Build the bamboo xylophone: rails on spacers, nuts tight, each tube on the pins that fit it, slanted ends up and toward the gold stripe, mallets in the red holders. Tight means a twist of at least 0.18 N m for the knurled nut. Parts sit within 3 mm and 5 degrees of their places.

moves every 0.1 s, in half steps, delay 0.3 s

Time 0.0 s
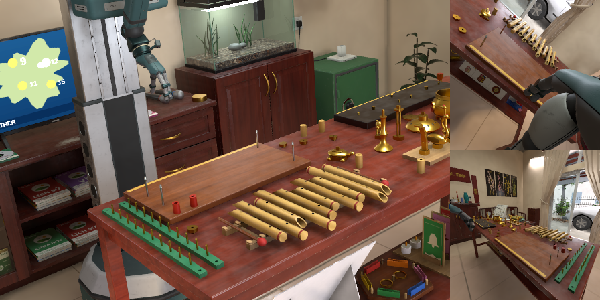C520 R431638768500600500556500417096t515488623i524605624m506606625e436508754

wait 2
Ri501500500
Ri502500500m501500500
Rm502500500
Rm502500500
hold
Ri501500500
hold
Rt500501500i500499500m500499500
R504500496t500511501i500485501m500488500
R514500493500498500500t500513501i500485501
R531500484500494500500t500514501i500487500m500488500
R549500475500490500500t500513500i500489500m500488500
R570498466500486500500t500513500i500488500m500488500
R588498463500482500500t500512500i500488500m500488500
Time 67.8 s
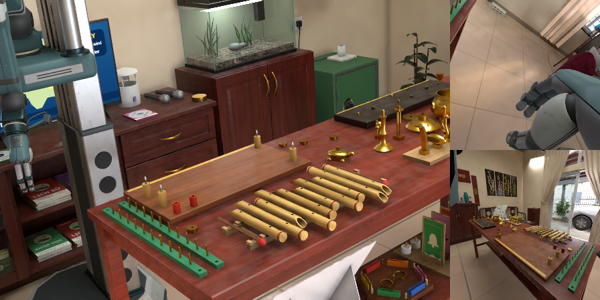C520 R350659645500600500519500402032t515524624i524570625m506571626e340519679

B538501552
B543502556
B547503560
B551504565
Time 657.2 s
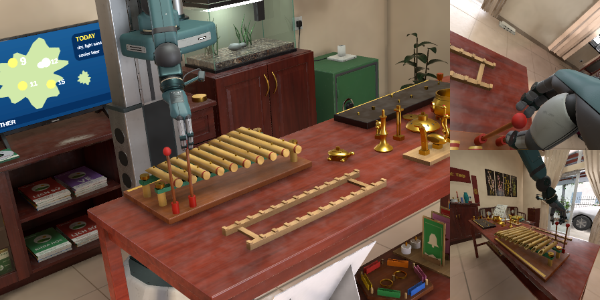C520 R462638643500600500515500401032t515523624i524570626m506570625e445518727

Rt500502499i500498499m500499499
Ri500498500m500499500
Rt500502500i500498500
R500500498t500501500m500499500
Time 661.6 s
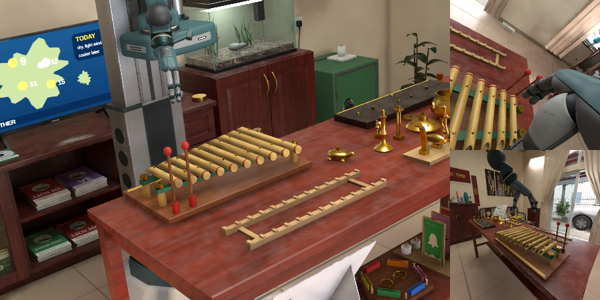C520 R452619694500600499514499401090t515494625i524599626m506599625e439487761

hold
hold
hold
hold
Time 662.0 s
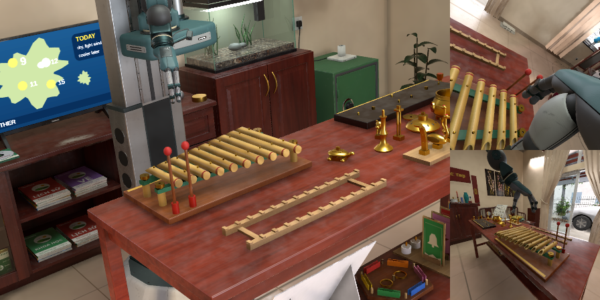C520 R452619694500600499514499401090t515494625i524599626m506599625e439487761

hold
hold
hold
hold
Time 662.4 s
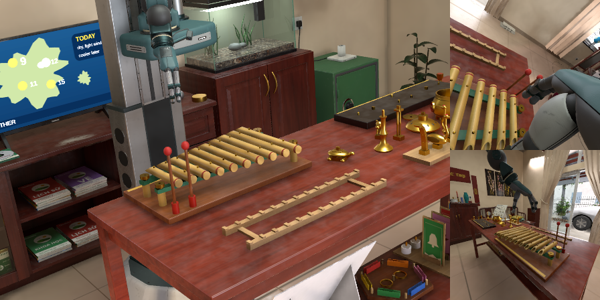C520 R452619694500600499514499401090t515494625i524599626m506599625e439487761

done
